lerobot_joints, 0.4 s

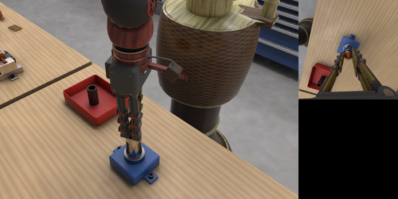R joints -9 18 32 87 0 43 84, 609 96 142, 0 0 -100, 97 26 0, 26. Torso joints 260. Camera 950 357 591, -63 -41 -66, -55 83 1
{"j1.pos": -9.1, "j2.pos": 17.9, "j3.pos": 32.2, "j4.pos": 86.6, "j5.pos": 0.4, "j6.pos": 42.9, "j7.pos": 83.9, "grip.pos": 20, "t1.pos": 260.3}

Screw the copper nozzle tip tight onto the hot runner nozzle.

{"j1.pos": -8.8, "j2.pos": 17.8, "j3.pos": 32.2, "j4.pos": 86.7, "j5.pos": 0.5, "j6.pos": 42.8, "j7.pos": 125.1, "grip.pos": 12, "t1.pos": 260.3}
